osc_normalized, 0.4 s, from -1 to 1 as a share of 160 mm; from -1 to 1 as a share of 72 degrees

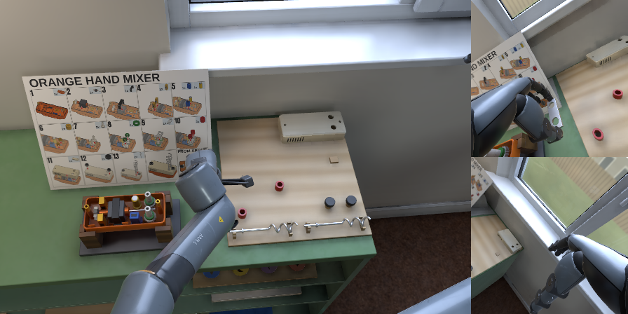R 421 -331 405, 0 0 -100, 100 0 0, 96, tips 17 -13 122, 29 106 123, 6 107 125, -18 107 121. L 563 201 128, -1 -15 -99, -98 19 -2, 37, tips 17 -10 124, 27 -82 125, 6 -45 64, -14 -42 57. Camera 104 381 1011, 48 -24 -84, -41 -91 4

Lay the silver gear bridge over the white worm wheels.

[0.000, 0.000, 0.000, 0.000, 0.000, 0.000, -1.00, 0.000, 0.000, 0.000, 0.000, 0.000, 0.000, 0.000, 0.000, 0.000, 0.000, 0.000, 0.000, 0.006, 0.545, 0.120, -0.027, 0.011, 0.001, 0.54, 0.000, 0.000, 0.000, 0.000, 0.000, 0.000, 0.000, 0.000, 0.000, 0.000, 0.000, 0.000]
